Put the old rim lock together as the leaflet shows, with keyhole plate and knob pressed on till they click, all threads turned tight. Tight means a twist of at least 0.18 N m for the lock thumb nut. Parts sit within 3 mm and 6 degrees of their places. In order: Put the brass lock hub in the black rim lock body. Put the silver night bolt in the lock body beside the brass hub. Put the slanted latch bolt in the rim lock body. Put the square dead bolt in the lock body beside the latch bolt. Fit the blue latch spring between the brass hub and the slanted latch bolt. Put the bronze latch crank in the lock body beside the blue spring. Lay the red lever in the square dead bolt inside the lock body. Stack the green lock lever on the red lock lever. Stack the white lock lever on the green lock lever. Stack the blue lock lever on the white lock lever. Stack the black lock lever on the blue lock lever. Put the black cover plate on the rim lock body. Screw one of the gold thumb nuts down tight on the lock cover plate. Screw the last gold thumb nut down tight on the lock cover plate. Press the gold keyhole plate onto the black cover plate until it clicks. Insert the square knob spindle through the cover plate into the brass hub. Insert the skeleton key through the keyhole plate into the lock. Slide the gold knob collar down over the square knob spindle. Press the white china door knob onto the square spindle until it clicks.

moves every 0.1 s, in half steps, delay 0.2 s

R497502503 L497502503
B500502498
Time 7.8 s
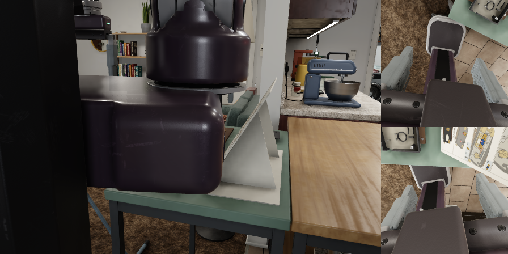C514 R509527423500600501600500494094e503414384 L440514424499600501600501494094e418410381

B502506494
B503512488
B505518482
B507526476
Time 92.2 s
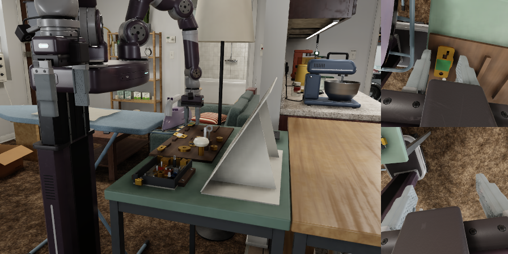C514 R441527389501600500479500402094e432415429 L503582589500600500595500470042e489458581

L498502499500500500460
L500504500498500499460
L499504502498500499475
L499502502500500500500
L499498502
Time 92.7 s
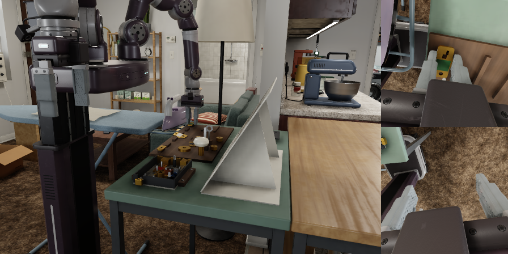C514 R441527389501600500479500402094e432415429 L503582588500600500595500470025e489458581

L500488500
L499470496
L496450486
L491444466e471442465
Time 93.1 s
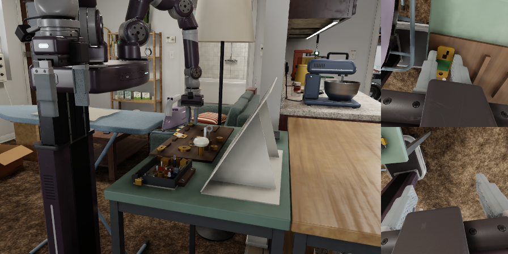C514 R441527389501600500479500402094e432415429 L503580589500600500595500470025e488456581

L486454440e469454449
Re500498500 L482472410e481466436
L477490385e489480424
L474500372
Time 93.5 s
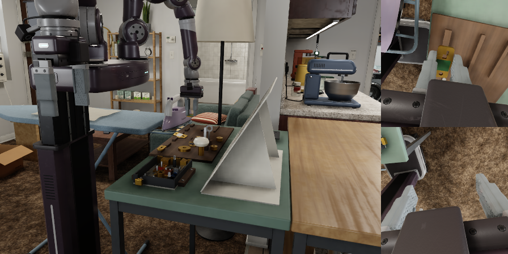C514 R441527389501600500479500402094e432414429 L502570581500600501595500470025e483446573

L474502368
L472502365e483494406
L472502365e471498406
L472502365e463502410
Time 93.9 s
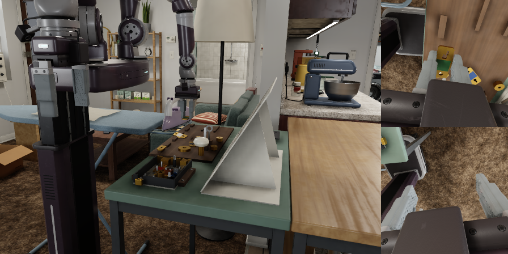C514 R441527388501600500479500402094e432415429 L497568555500600501595500469025e483443555

L474502366e462504416
Re499500504 L475502364498498501500e459508424
L473502363
L471502363
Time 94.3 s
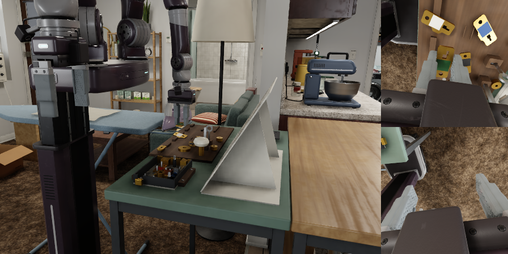C514 R441527388501600500479500402094e432415429 L492568527501600501595500470025e478444535

L473502363
L473502363
L473502363
L474506368
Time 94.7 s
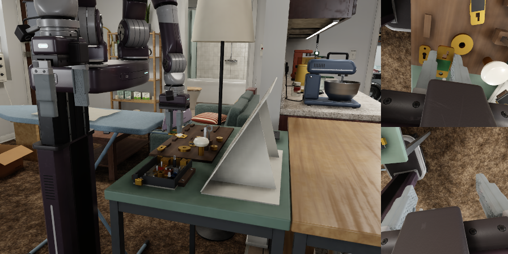C514 R441527388501600500479500402094e432415429 L487568498501600501595500469025e470448519

L475512376496500501500
L479524398
L484542425
L489546453
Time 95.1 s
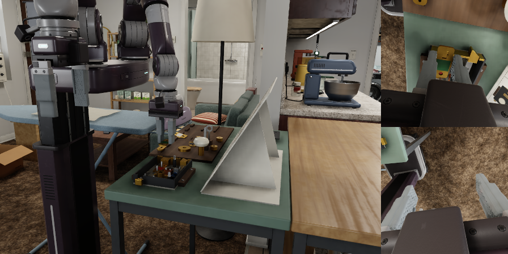C514 R441527388501600500479500402094e432415429 L482569470501600501595500470025e466455505

L494536477
L498520493
hold
hold
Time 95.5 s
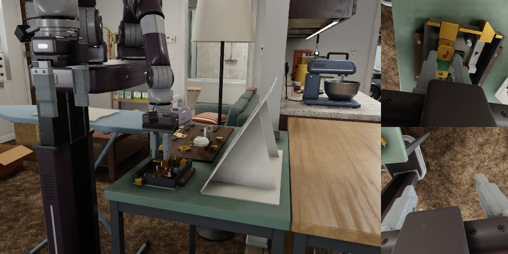C514 R441527388501600500479500402094e432415429 L480577458500600500595500470025e465465498

hold
L500504500
L500506500
L499508502500498500500
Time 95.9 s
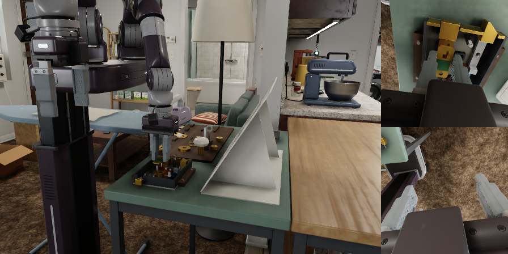C514 R441527388501600500479500402094e432415429 L480578458500600499595499470025e465466498

L499510502
L499512502
L499512502
L499512502
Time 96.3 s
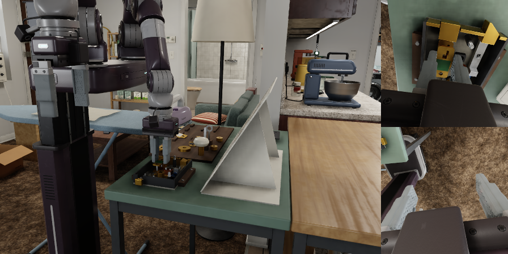C514 R441527388501600500479500402094e432415429 L480579458500600500596500470025e465467497

L499512502
L499512502
L499512502
L499512502
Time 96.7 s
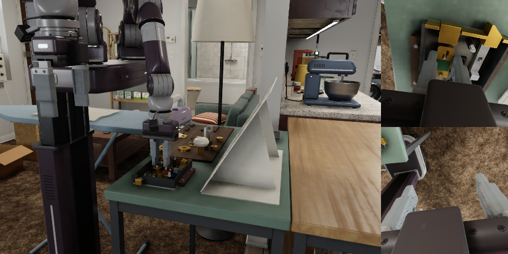C514 R441527388501600500479500402094e432415429 L480582458500600500596500470025e465469497

hold
hold
hold
L499502502500500500512
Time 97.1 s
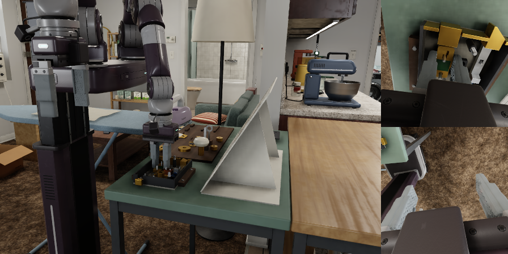C514 R441527388501600500479500402094e432415429 L480583458500600500596500470025e465470496

hold
hold
hold
L498496501
L498488501
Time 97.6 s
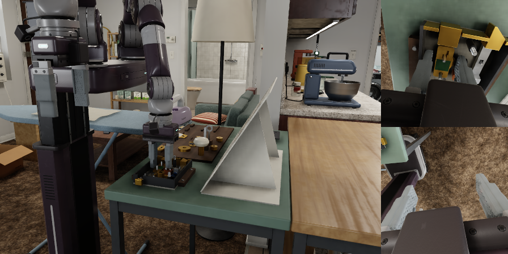C514 R441527388501600500479500402094e432415429 L480583458500600500596500470037e465471496

L499472502
L501452504
L502446515500502500500
L503454532500504500500
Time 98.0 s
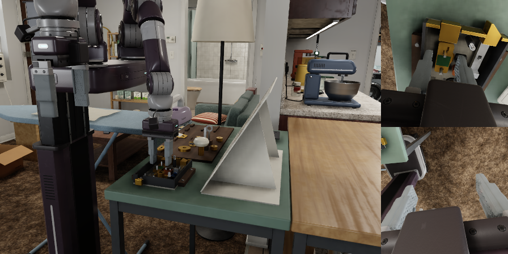C514 R441527388501600500479500402094e432415429 L480579458500600499596499470037e465468497

L506472558500506500500
L513488585500510500500e508460546
L516498611502514501500e513466558
L518502626502516501500
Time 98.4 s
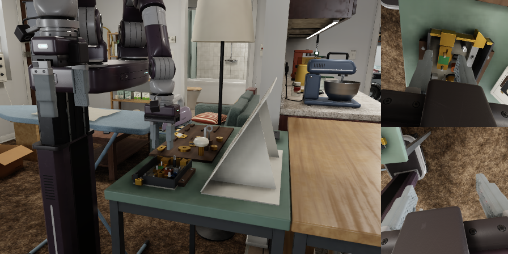C514 R441527388501600500479500402094e432415429 L481570466500600499594499467037e465457503

L518504632502516501500
L518504634502516499500
L520502635502516499500
L519502637502516499500
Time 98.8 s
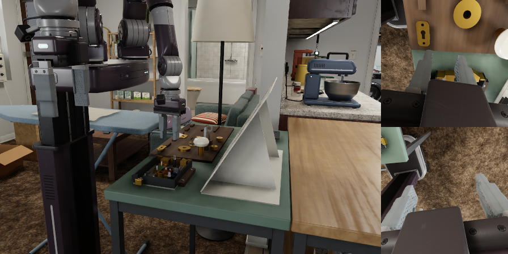C514 R441527388501600500479500402094e432415429 L485570492500600499590500456037e469451515

L517504636502516501500
L516504632502516501500
L516508619502514499500
L513514601502512499500
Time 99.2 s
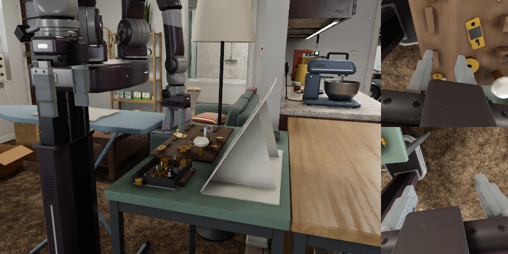C514 R441527388501600500479500402094e432415429 L488570520500600499584499446037e474446530

L510520576504510499500
L507524548502506501500
L503520526
hold
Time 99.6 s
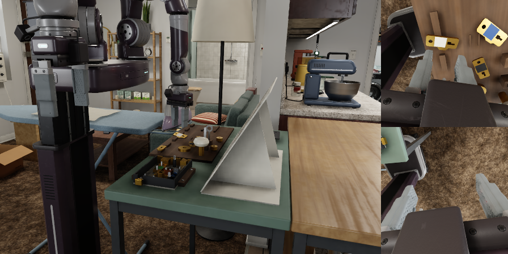C514 R441527389501600500479500402094e432415429 L491573539500600500579500439037e480447542

hold
hold
hold
L499504502500498500536
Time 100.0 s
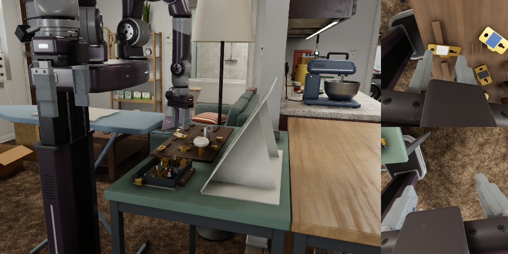C514 R441527388501600500479500402094e432415429 L491574541500600500579500439037e483449543

L499506502500494500500e504498499
L499510502500494500500
L499516502500494500500
L499520502
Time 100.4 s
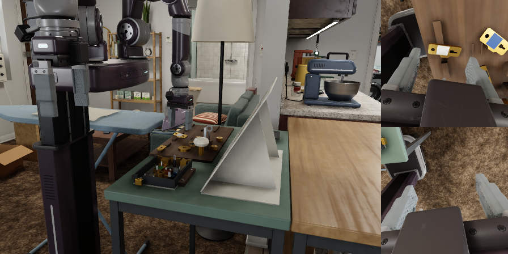C514 R441527388501600500479500402094e432414429 L491575541500600500581500441073e483449543

L499524502
L499526502
L497524503
L499520502e511512497
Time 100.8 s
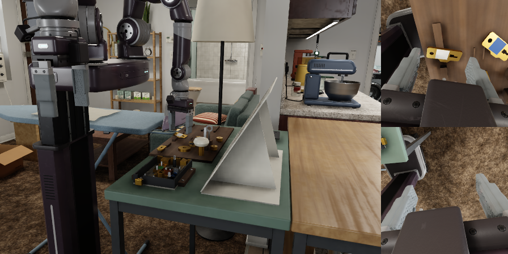C514 R441527388501600500479500402094e432414428 L491579541500600500582500443073e485452543

L499516502e514508496
Re498500508 L499512502e514504494
L499508502e512500495
hold
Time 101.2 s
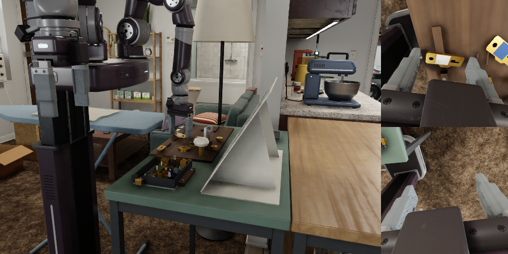C514 R441527388501600500479500402094e432414428 L491582541500600500582500443073e487456542

hold
hold
hold
L499502502500500500460
L499502502500500500460
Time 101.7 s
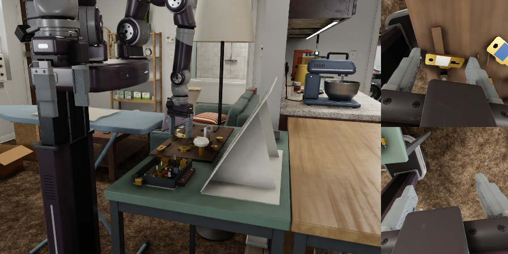C514 R441527388501600500479500402094e432415429 L491583541500600500582500443073e489457541

L499502502500500500460
L499502502500500500490
L499502502500500500490
L499502502500500500490
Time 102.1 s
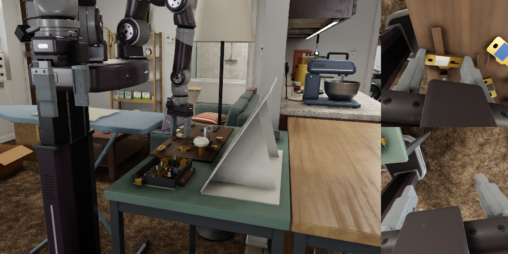C514 R441527388501600500479500402094e432415429 L491583541500600500582500443056e489457541

hold
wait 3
L499492502
L499482502
L499478502
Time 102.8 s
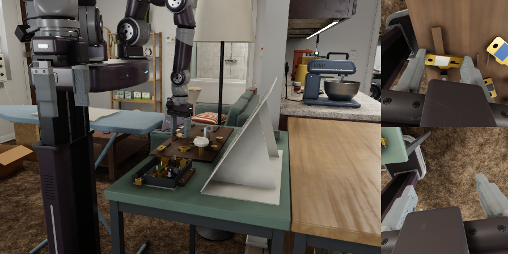C514 R441527388501600500479500402094e432415429 L491583541500600500582500443056e489457541

Re499500504 L501480502e497472503
L508488509e506480508
Re499496504 L520496518e518490516
Re498496506 L541502532e535494529
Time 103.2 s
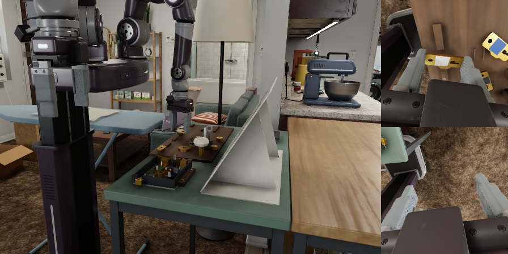C514 R441527388501600500479500402094e432415429 L491578541500600500582500443056e488452542

Re498498508 L558504544e549496541
Re496500505 L558504546e549496541
Re499500504 L547506539e544498534
L529512523e532504520
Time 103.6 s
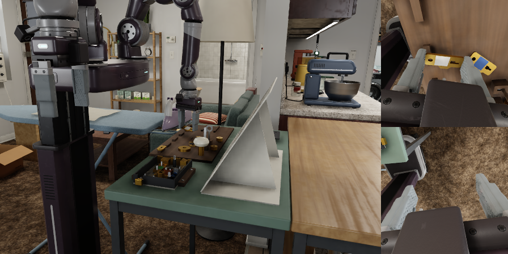C514 R441527388501600500479500402094e432415429 L501577549499600500582501443056e494452548

L512518510e521510508
L501522502e516514502
L499524502e515516500
L499520502e510512501
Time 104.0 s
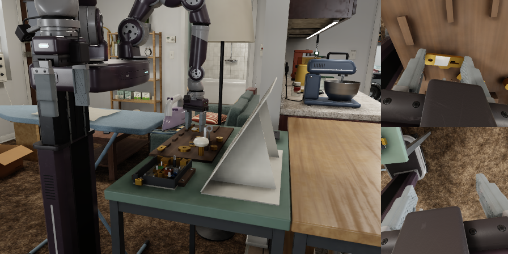C514 R441527388501600500479500402094e432415429 L506580553500600500582501443056e502454552

L499512502e504506501
L499506502e502500501
Le500498500
hold
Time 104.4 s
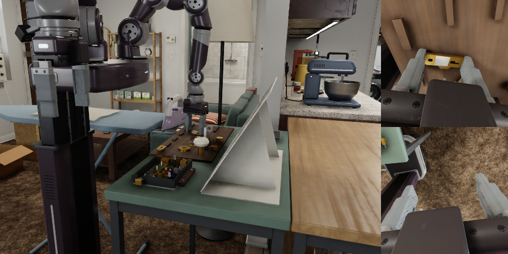C514 R441527388501600500479500402094e432415429 L506583553500600500582500443056e504457552

hold
L498504499500500500510
L498504499500500500507
hold
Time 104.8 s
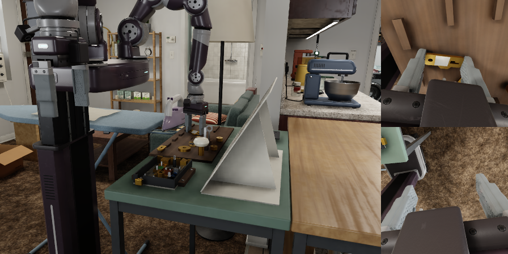C514 R441527388501600500479500402094e432415429 L506583553500600500582500443056e504457552

L499502502
hold
L499494502500502500500
L499484502500504500500
L499472502498512499500
